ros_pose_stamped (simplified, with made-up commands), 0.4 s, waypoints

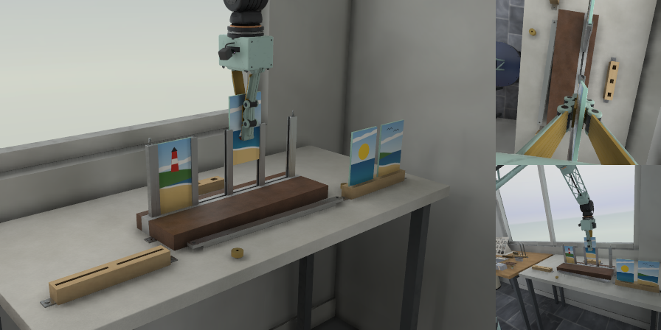R 887 -47 198, 0 0 -100, 100 0 0, 5. Base. Camera -198 885 567, 72 -62 -31, -65 -76 1
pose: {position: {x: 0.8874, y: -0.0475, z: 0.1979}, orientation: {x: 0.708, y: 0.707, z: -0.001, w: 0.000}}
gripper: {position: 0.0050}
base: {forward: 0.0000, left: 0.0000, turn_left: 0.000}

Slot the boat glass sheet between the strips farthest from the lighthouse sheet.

pose: {position: {x: 0.8862, y: -0.0475, z: 0.1309}, orientation: {x: 0.708, y: 0.707, z: 0.003, w: 0.004}}
gripper: {position: 0.0000}
base: {forward: 0.0001, left: 0.0000, turn_left: 0.000}
